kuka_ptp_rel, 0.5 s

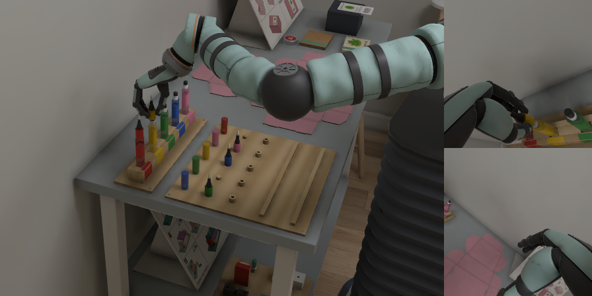R joints 116 76 -70 124 -123 106 -138, 419 -157 423, 0 0 -100, 100 0 0, 81, tips 13 -10 103, 18 89 104, 3 90 105. L joints 62 56 -54 81 69 -94 104, 618 341 133, 0 0 -100, -79 -61 0, 10, tips 12 -26 104, 20 -50 105, 5 -48 106. Torso joints 274. Base. Camera -19 1213 765, 39 -73 -56, -87 -50 5

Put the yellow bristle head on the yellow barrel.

R: PTP_REL {A1 -0.01, A2 -0.04, A3 -0.02, A4 -0.05, A5 -0.02, A6 -0.01, A7 -0.01}
L: PTP_REL {A1 -0.51, A2 -0.51, A3 -0.23, A4 -0.64, A5 -0.96, A6 1.00, A7 -0.23}
L: GRIP(0.0)
